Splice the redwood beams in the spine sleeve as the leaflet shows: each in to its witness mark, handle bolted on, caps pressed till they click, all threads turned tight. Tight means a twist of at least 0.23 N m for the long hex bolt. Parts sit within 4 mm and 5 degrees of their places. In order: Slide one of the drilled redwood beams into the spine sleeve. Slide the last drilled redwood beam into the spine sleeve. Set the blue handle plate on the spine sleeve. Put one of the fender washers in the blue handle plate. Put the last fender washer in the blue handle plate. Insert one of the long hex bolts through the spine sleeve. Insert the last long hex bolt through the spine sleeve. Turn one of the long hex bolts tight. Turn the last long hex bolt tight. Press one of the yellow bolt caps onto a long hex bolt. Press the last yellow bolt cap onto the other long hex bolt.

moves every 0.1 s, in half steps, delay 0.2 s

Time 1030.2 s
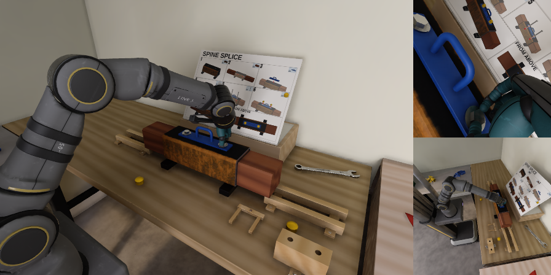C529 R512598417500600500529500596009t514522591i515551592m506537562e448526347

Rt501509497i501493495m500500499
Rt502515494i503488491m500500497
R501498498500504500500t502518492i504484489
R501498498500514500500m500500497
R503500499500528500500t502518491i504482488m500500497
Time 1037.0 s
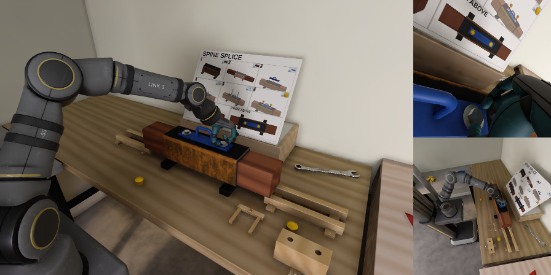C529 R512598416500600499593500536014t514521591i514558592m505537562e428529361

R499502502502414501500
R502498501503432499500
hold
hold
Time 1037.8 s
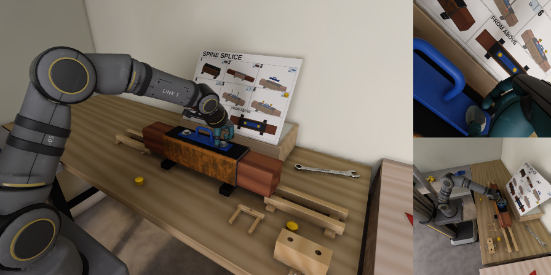C529 R512598417500600500566500575014t514521591i514558592m505537562e440524350

hold
R499500502t500504500i500495500
Rt500498500i501495500
Ri501495500
Ri501495500
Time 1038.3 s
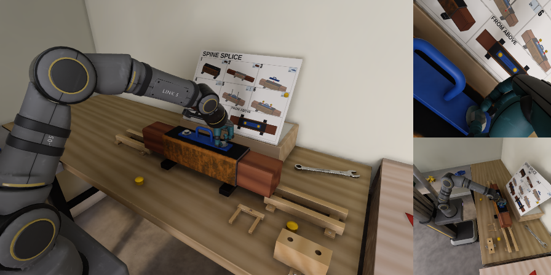C529 R512598417500600500566500575009t514524591i515553592m505537562e440524350

hold
Rt501506498i501495497m500500499
Rt501514495i502489493m500500497
Rt502519491i503484488
R501500498500512500500m500500497
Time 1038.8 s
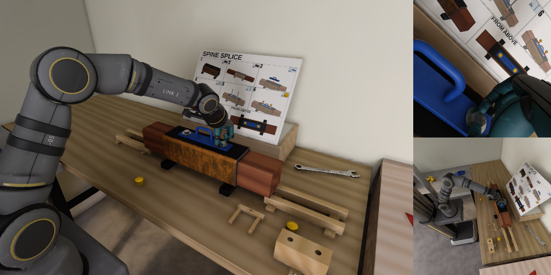C529 R512598417500600500566500575008t514522591i516549592m505537562e440524350

R501500498500524500500t502519490i503482488m500500497
R501500498500536500500
R501500498500542500500m500500497
R501500496500542500500
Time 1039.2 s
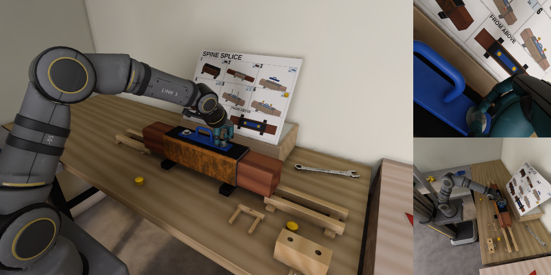C529 R512598417500600500569500572006t514524591i516549592m505537558e438524350

R503500497501540498500
R503500497499530497500m500500498
R504502495500520500500
R504502495500510500500
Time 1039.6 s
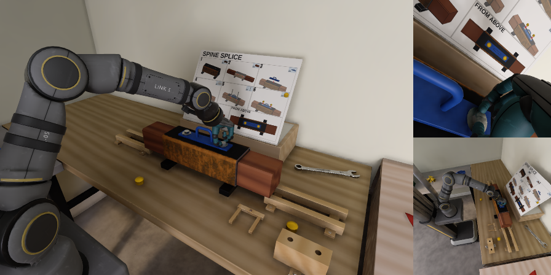C529 R511598418500600500583500555006t510525591i516549593m505537556e433525355

Rt508518489m500501498
hold
hold
R504502495500506500500
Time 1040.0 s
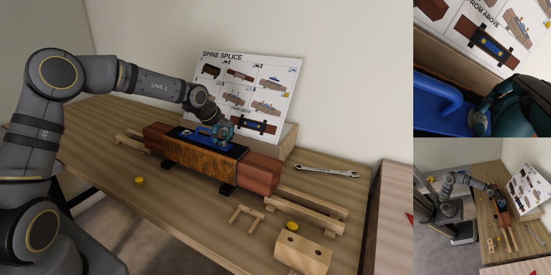C529 R511598418500600500587500549006t509525591i516550593m505537553e431526357

R504502495500512500500
R504502495500520500500
R504502495498526499500
R505500493498524499500t510519489
R505500493500518500500
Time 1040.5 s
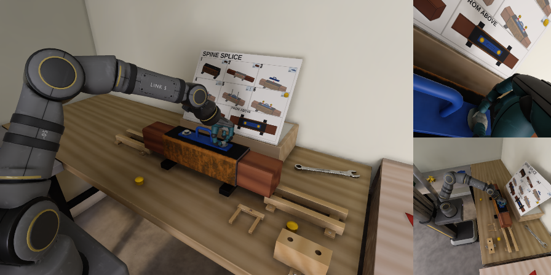C529 R511598418500600500589500545006t509525591i516550593m505538553e430527358

hold
R505502493
hold
hold
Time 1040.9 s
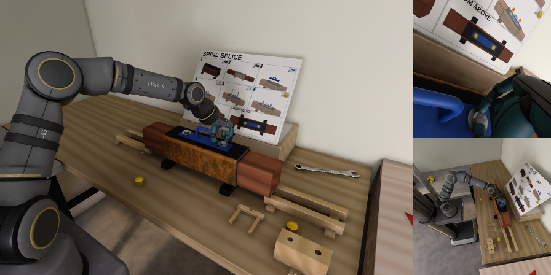C529 R511597418500600500593500536006t508525592i516550593m505538553e428528360

R505502493500506500500t511519488
R505502493500512500500
R505502493500518500500
hold
Rt512519488i503482487
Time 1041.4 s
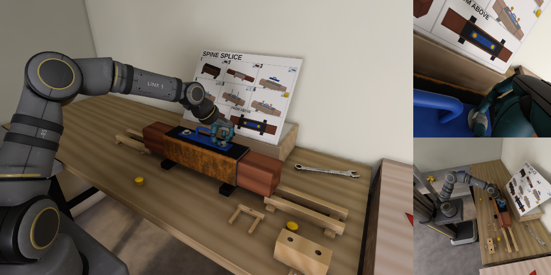C529 R511597418500600500594500535006t508525591i516550593m505538553e427529361

hold
hold
R503500499500500500500
Rt501515492
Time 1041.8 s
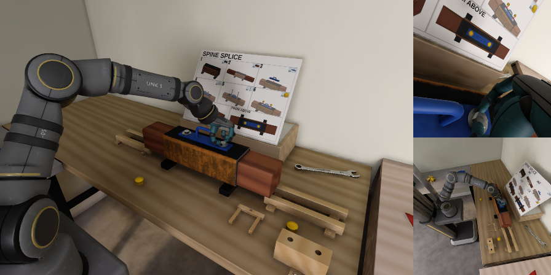C529 R511597418500600501596499529007t513524592i516550593m505538553e426530362

Rt497507498i504482488
Rt496504501
R494496493t498503500
Rt497500501i503486489m500500501
